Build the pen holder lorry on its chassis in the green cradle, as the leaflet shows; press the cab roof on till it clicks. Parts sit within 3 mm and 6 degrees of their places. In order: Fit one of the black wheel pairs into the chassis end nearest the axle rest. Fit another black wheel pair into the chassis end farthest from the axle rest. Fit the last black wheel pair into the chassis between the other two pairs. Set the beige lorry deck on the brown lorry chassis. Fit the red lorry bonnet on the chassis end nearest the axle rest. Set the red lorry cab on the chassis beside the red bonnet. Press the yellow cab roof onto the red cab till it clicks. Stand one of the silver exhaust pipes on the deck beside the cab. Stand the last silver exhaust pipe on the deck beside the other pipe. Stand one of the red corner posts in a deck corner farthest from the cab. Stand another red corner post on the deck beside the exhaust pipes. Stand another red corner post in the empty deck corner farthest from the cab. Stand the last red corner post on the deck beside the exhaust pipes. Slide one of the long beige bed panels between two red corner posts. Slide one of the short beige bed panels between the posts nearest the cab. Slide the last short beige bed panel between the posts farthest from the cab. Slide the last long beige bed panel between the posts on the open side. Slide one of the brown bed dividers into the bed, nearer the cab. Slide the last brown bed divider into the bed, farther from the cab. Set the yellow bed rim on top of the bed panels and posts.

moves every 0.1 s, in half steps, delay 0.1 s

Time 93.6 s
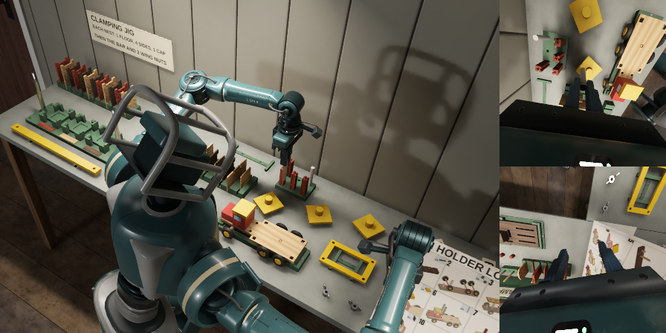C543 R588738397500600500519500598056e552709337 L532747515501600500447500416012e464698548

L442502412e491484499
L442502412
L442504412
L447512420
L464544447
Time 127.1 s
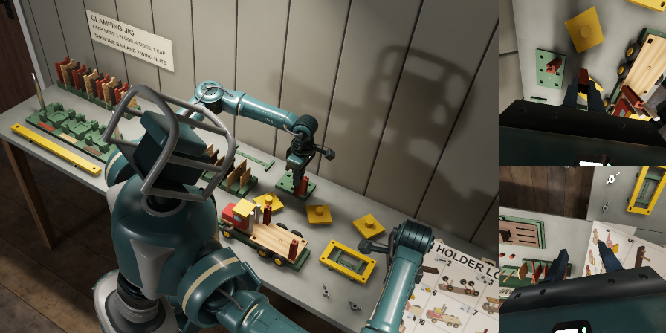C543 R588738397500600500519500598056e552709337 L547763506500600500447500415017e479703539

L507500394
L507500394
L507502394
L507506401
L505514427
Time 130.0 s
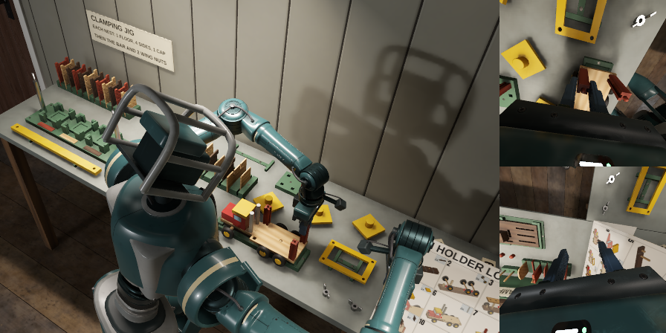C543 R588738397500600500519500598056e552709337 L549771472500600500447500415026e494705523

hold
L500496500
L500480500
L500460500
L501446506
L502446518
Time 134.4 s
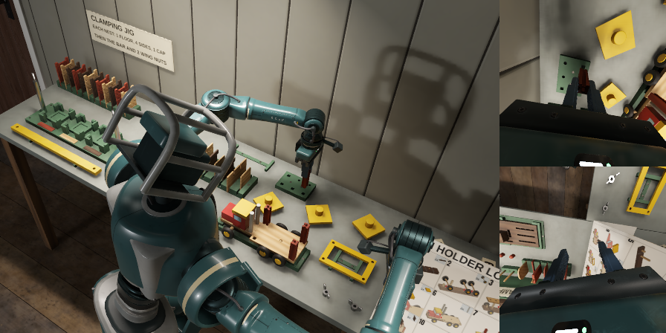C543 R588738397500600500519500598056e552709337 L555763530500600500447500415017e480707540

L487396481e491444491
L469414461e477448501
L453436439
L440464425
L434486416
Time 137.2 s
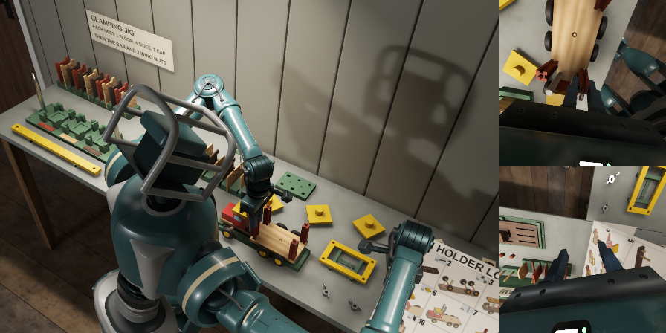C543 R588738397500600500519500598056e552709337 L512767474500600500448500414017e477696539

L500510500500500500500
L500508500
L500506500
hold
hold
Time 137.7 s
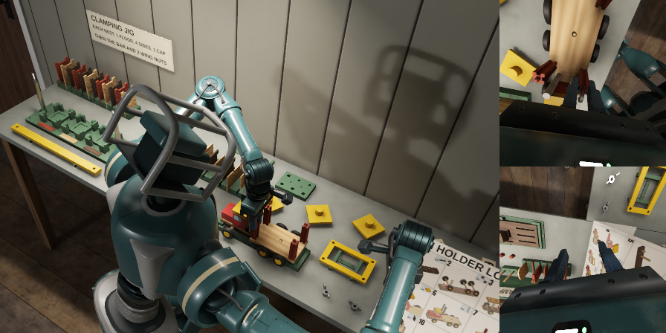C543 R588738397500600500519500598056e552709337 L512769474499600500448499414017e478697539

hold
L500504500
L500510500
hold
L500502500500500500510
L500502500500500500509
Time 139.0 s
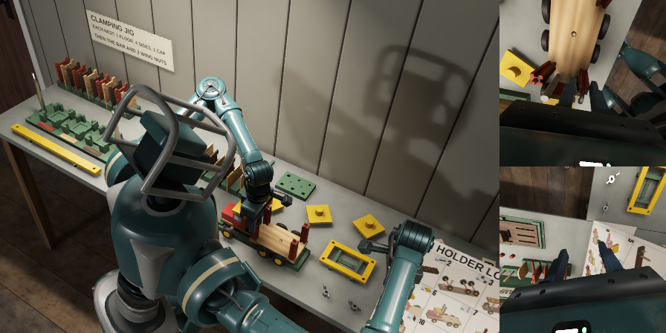C543 R588738397500600500519500598056e552709337 L512768474499600500449499414026e478697539

L500448500500504500500
L497444505500508500490
L486452527500518500500
L474464553500530500500
L463482572500536500500
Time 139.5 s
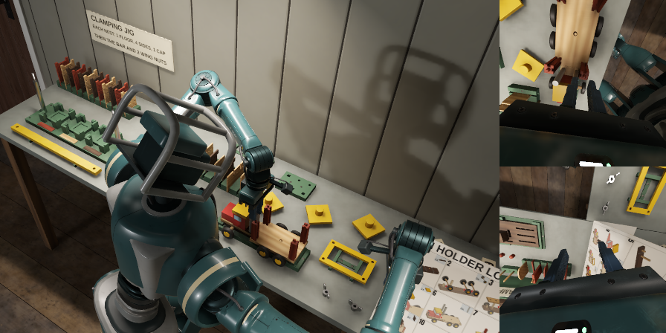C543 R588738397500600500519500598056e552709337 L510756478500600500440500420016e469693543

L457496580500536500500
L455500583502536501500e410522546
L457500585502538501500e408522540
L458500583500538500500e405526533
L458502583500536500500
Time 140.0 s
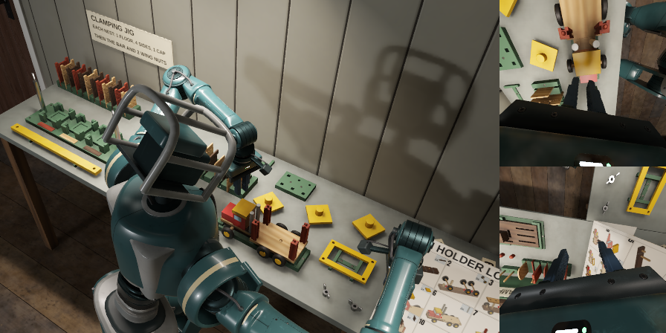C543 R588738397500600500519500598056e552709337 L499755500500600500416500445016e445700556

L455502583502536501500
L456500582502538501500
L458498583500538500500
L458500583500536500500
L458500583502536501500
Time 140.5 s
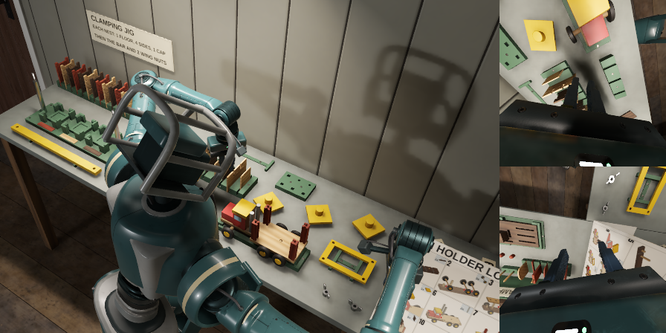C543 R588738397500600500519500598056e552709337 L487755523500600499403500476016e419709558

L458500583502538501500
L458500583500538500500
L457500585500538500500
L455500583502538501500
L456502582503536500500
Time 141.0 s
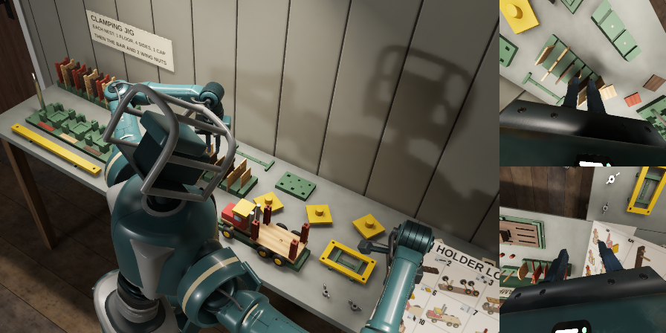C543 R588738397500600500519500598056e552709337 L476755545500600499401500511016e401715554

L460508580501536498500
L463520572500538500500
L477548545502538501500
L493574517502536501500
L500572503500528500500
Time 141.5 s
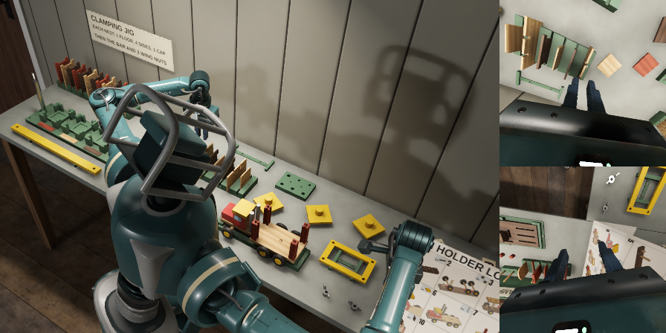C543 R588738397500600500519500598056e552709337 L467763562500600499410500543016e393719551

L501554498501518498500
L501528498
L500508500
hold
L500500500
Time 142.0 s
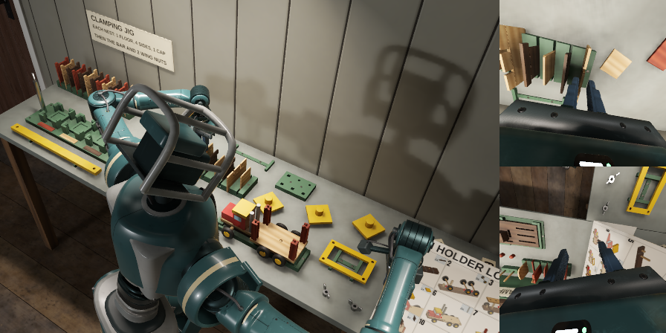C543 R588738397500600500519500598056e552709337 L467772562500600500415500553016e392720550

hold
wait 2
L501516498
L503530500
L503536500
L501534498
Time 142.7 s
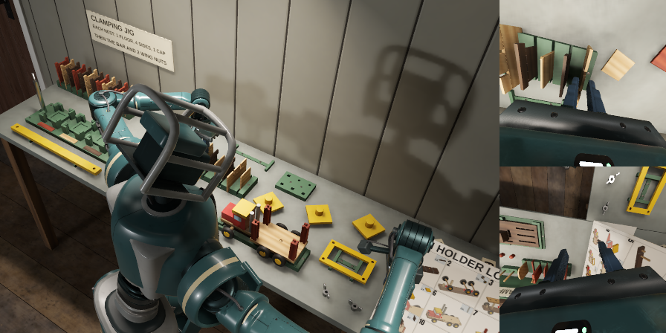C543 R588738397500600500519500598056e552709337 L467777562500600500415500553016e393720550

L500520500
hold
L500500500
L500500500500500500484
hold
hold
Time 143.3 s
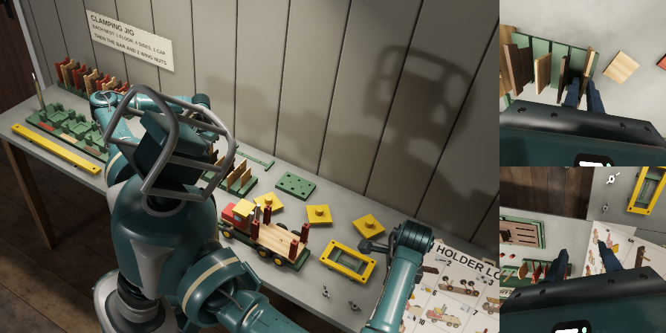C543 R588738397500600500519500598056e552709337 L467780562500600500415500553006e393720550

hold
L500496500
L500480500
L501458498500498500500
L502434497500486500500
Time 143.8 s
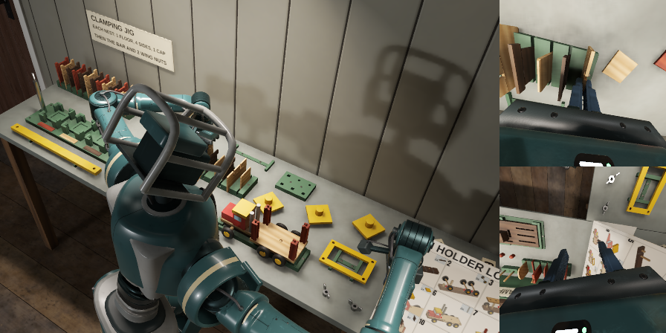C543 R588738397500600500519500598056e552709337 L467776562500600500415500553004e393720550

L506418492499474502500
L514408483499468502500
L525408471500464500500
L537418455500462500500e543472516
L546430442500462500500e553460518
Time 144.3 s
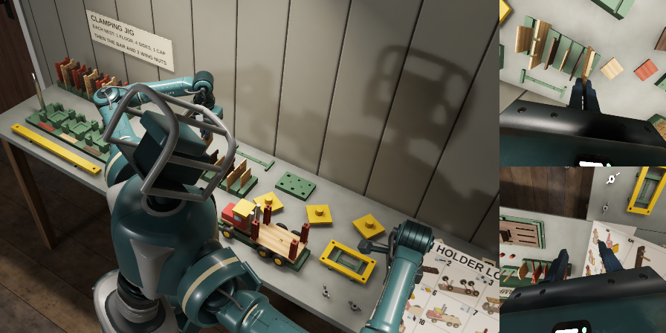C543 R588738397500600500519500598056e552709337 L473752556500600500403500525004e400716553

L555446434500462500500
L562464427499462502500
L566480422497464500500
L567490420498462499500
L567496420498462499500
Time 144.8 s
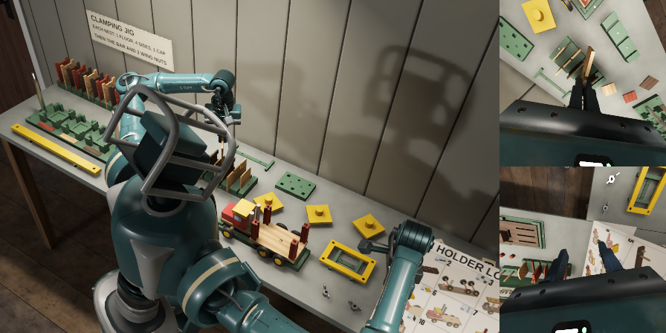C543 R588738397500600500519500598056e552709337 L489743536499600500400499490004e420706558

L567500420498462499500e588464497
L569500421500462500500
L569500421500462500500
L568500418500462497500
L567500420500462497500
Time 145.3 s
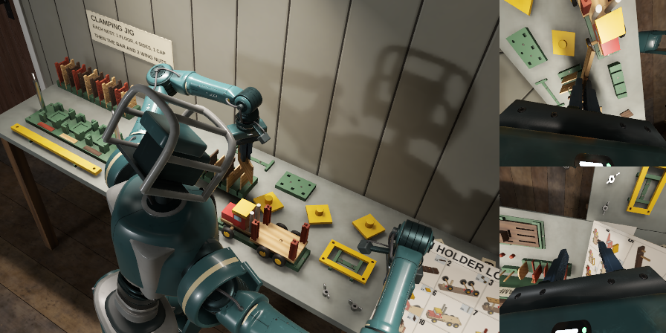C543 R588738397500600500519500598056e552709337 L510743512500600500411500453004e445697555

L567500420498462499500e588468462
L567500420498462499500
L567500420500462500500
L567502420500464500500
L566506422500464500500
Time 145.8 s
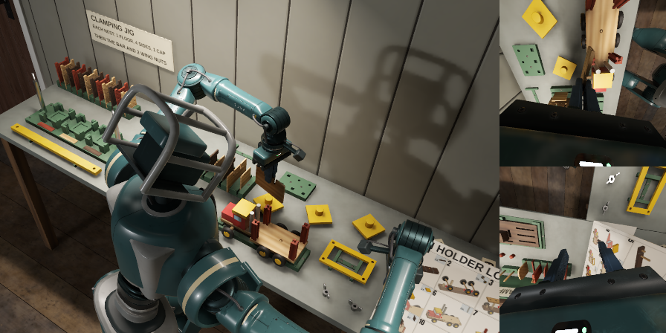C543 R588738397500600500519500598056e552709337 L526743492499600500430499428004e470690542

L562512427498464499500
L543522450500472497500
L522530476501484498500
L506522495500492500500
hold
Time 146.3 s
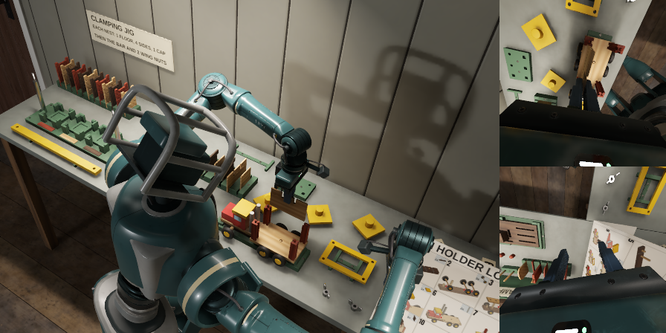C543 R588738397500600500519500598056e552709337 L536749481500600500447500415004e481691532

hold
hold
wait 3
L500506500
L500512503503500500500
L500514503
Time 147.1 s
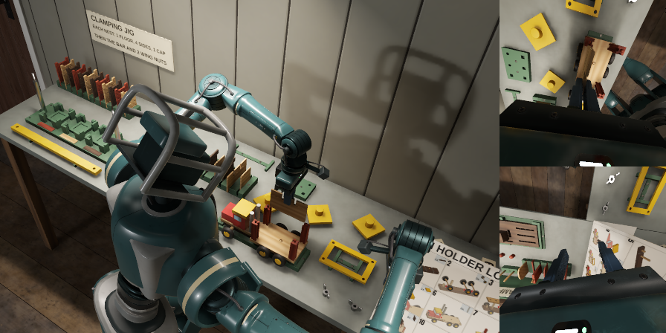C543 R588738397500600500519500598056e552709337 L536750481500600501447500415004e481691533

L500510500502500501500
L500510500e502498497
L500508500
L501504498
hold
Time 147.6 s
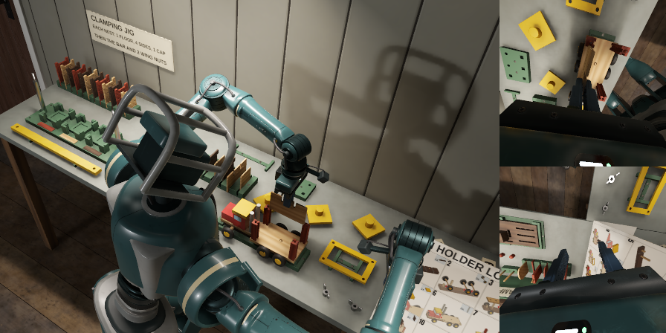C543 R588738397500600500519500598056e552709337 L536752481499600501447501415004e482691532

L500500500
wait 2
L500520500
L500542500
L500554500
L500552500
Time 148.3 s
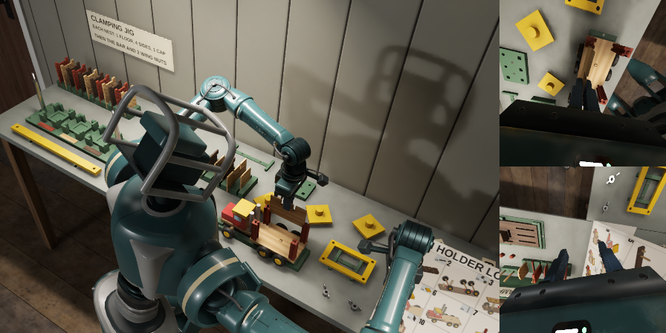C543 R588738397500600500519500598056e552709337 L536758481499600501447501415004e483695533

L500542500
L500526500
L500512500
L499508502
hold
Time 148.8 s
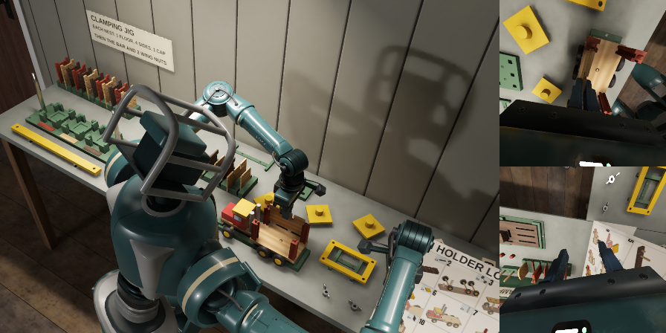C543 R588738397500600500519500598056e552709337 L535766481500600501447501415004e484698533

hold
hold
hold
hold
hold
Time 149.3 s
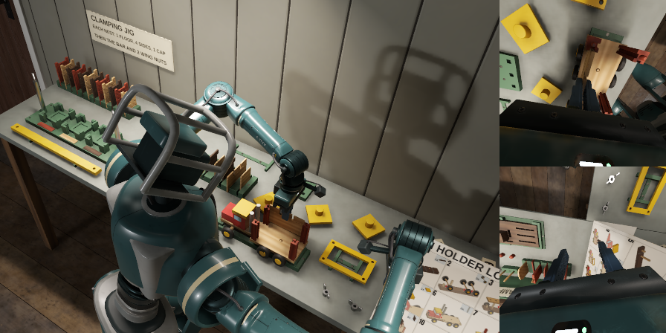C543 R588738397500600500519500598056e552709337 L536766481499600501447501415004e484698533

hold
hold
hold
hold
L500508500
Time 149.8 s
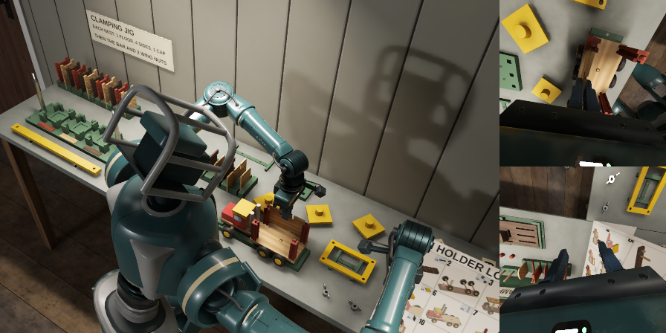C543 R588738397500600500519500598056e552709337 L536766481499600501447501415004e484698533

L500516500
L500520500
L500518500
hold
L500504500500500500511
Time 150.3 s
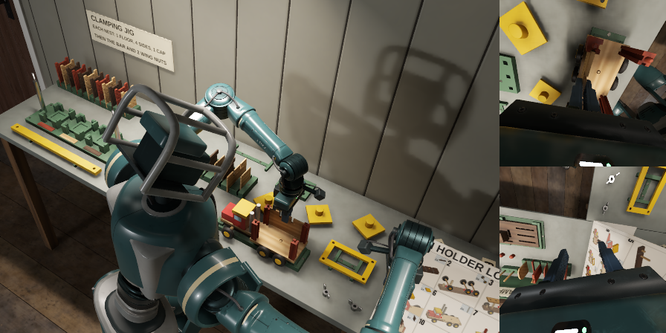C543 R588738397500600500519500598056e552709337 L535770481499600501447501415004e485700533

hold
hold
hold
L500496500
L500478500
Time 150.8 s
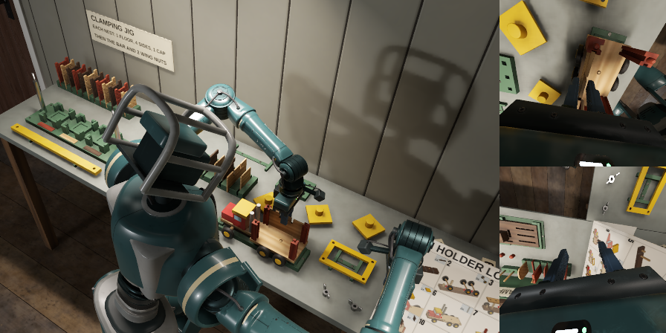C543 R588738397500600500519500598056e552709337 L536770481499600501447501415015e485700533

L499460502500502500500
L489452512500510500500
L479454529500520500500
L465466546500530500500
L455480559500536500500e440492546
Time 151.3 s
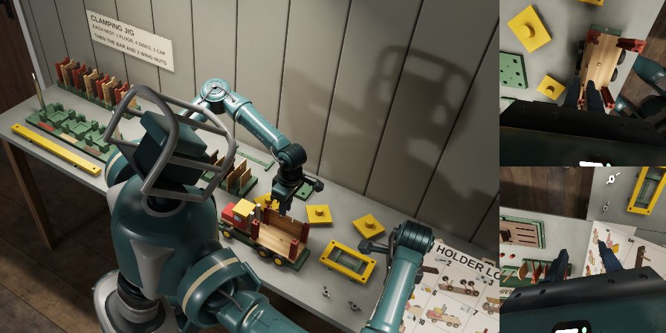C543 R588738397500600500519500598056e552709337 L532760485500600501439501421015e478695538

L452490567500536500500
L452494567499536502500
L451498566499538502500
L450500567502538501500
L450500567502538501500
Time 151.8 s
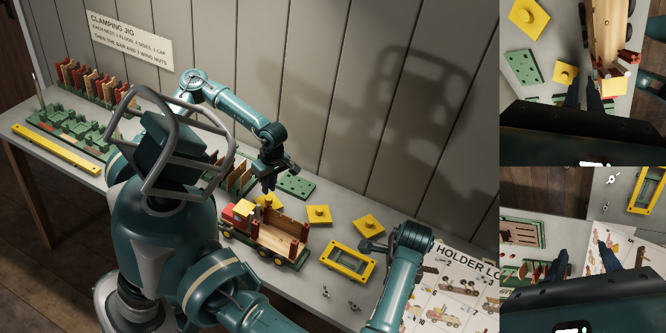C543 R588738397500600500519500598056e552709337 L519758503500600501415500447015e459698551

L452498567500538500500
L452500567499538502500e423514526
L451500566499538502500e422512520
L451500566502538501500
L451500566502538501500
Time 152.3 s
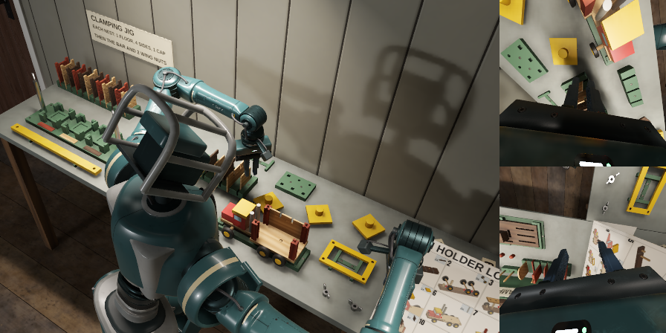C543 R588738397500600500519500598056e552709337 L506758521500600500402500480015e438703557

L451502566500536500500
L451504566500536500500
L451506566500538500500
L452506567502538501500
L452512567502538501500
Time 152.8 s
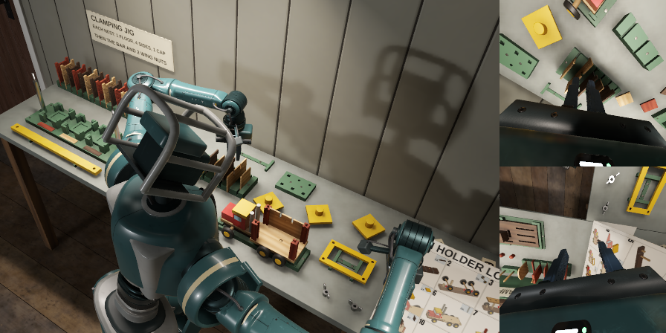C543 R588738397500600500519500598056e552709337 L492758539500600500401500515015e418710558

L455520563499538502500
L463538552499538502500
L474554536500538500500
L487556518500530500500
L497548505500520500500
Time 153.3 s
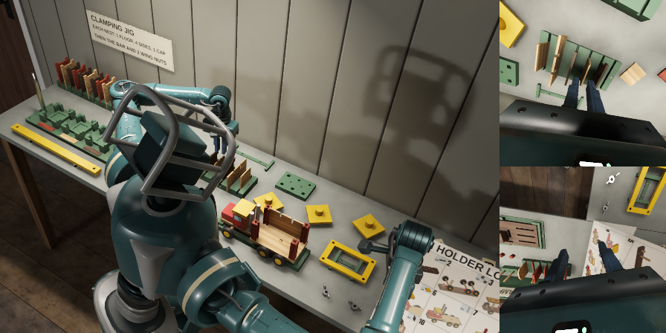C543 R588738397500600500519500598056e552709337 L483768552500600499412500547015e407716556

L500530500
hold
hold
hold
hold
hold
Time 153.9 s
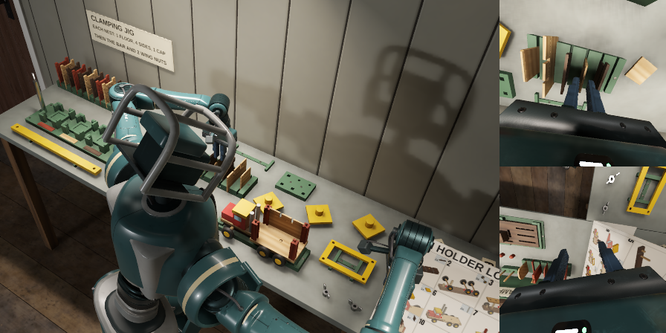C543 R588738397500600500519500598056e552709337 L483773553500600499415500553015e407716556

hold
L500514500
L500526500e503498500
L500532500
L500528500
L498518499
